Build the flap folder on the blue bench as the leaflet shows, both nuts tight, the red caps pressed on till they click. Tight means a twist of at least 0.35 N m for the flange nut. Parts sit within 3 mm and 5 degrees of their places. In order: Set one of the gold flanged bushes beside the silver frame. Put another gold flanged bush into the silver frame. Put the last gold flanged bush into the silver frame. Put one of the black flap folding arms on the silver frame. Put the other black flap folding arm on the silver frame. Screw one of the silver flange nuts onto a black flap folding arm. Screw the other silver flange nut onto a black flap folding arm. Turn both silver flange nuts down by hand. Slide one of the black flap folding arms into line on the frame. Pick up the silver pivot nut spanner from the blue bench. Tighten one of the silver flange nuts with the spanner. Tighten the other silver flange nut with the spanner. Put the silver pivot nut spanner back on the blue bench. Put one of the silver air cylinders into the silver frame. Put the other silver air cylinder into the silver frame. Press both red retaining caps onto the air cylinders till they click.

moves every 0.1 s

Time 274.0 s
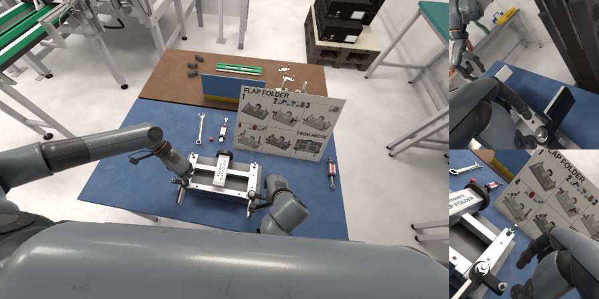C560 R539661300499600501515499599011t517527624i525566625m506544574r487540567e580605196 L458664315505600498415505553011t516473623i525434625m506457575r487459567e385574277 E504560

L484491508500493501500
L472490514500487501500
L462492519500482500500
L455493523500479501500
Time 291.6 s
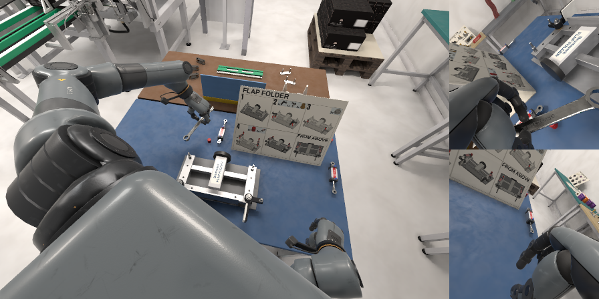C558 R568652268500600501565499576011t517527624i525566625m506544574r487540567e548606159 L474654385501600502408500540005t517471608i525444609m506455566r487458559e417563329 E536558

L510500480500519500500
L509500480500519500500
L509499480500518500500e504498504
L508499480500518500500
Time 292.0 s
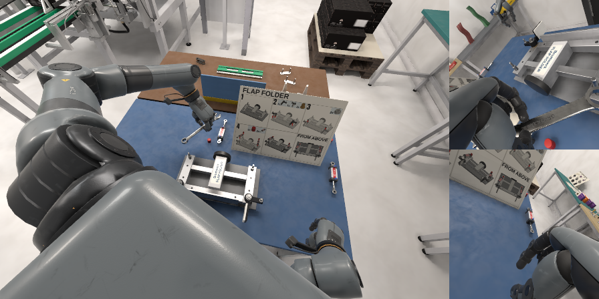C558 R568652268500600501565499576011t517527624i525566625m506544574r487540567e548606159 L478654377501600502421500561005t517471608i525444609m506455566r487458559e418563330 E536558

L508499480500519500500
L509500479500519500500
L509500480501518500500
L509499481501518500500
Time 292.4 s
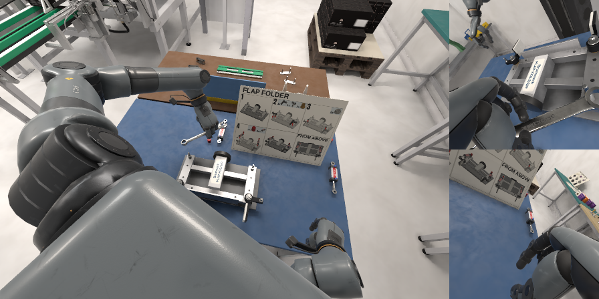C558 R568652268500600501565499576011t517527624i525566625m506544574r487540567e548606159 L482654367502600503444499583005t517471608i525444609m506455566r487458559e419564330 E536558

L509499480500519500500
L509499480500519500500
L508500480501519500500
L508500480501519500500
